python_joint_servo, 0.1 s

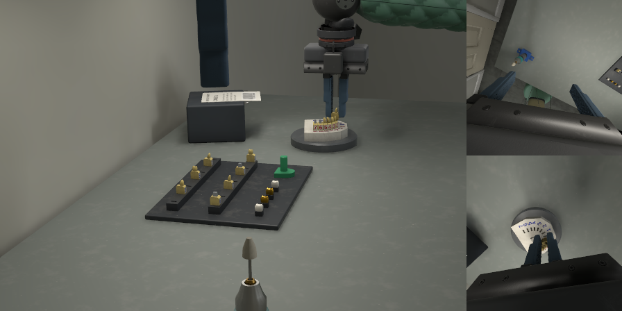R joints -18 77 24 109 80 -98 -59, 568 -693 64, 0 0 -100, -96 29 0, 13. L joints 108 33 -90 97 -74 97 -115, 773 72 319, 0 0 -100, 0 -100 0, 110. Torso joints 605. Base. Camera 762 698 437, 0 -95 -31, -100 1 -4
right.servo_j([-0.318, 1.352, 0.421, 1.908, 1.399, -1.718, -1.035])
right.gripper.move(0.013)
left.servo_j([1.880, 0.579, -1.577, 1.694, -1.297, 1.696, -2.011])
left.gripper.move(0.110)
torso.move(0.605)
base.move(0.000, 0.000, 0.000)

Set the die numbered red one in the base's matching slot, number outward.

right.servo_j([-0.321, 1.348, 0.417, 1.907, 1.393, -1.713, -1.038])
right.gripper.move(0.000)
